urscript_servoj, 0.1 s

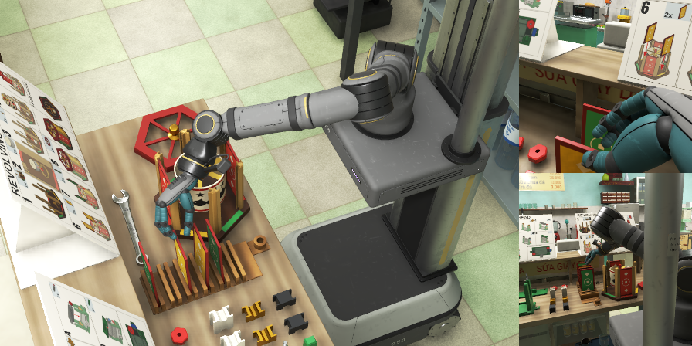R joints -54 58 -68 94 120 58 -45, 616 186 168, 8 64 -76, 100 -1 9, 15, tips 13 25 105, 18 53 105, 4 53 105. Torso joints 538. Base. Camera 826 1087 1507, -24 -57 -78, -93 37 1
servoj([-0.9449, 1.0133, -1.1854, 1.6383, 2.0889, 1.0140, -0.7812])
rq_move(207)
set_thumb([0.013, 0.025, 0.105])
set_index([0.018, 0.053, 0.105])
set_middle([0.004, 0.053, 0.105])
set_torso([0.538])
set_base([0.000, 0.000, 0.0000])

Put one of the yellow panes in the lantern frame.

servoj([-0.9409, 1.0197, -1.1794, 1.6314, 2.0941, 1.0101, -0.7819])
rq_move(206)
set_thumb([0.013, 0.025, 0.104])
set_base([0.000, 0.000, 0.0004])
